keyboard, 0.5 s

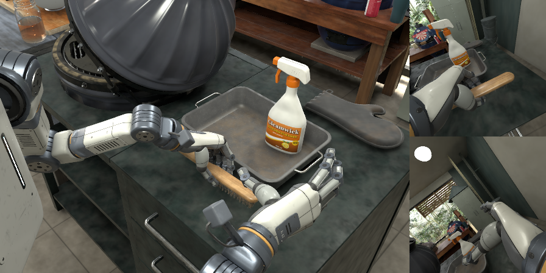R 129 456 468, 5 8 100, 96 -28 -3, 96, tips 15 -23 118, 21 117 118, 4 117 119, -13 117 115, -28 114 95. L 35 662 641, 33 92 -22, -75 11 -66, 21, tips 16 -26 124, 21 -65 125, 4 -60 125, -13 -58 122, -27 -58 110. Camera 781, 0 65 76, 100 0 0

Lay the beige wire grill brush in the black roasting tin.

L> d41 r11 w93 e1 x15
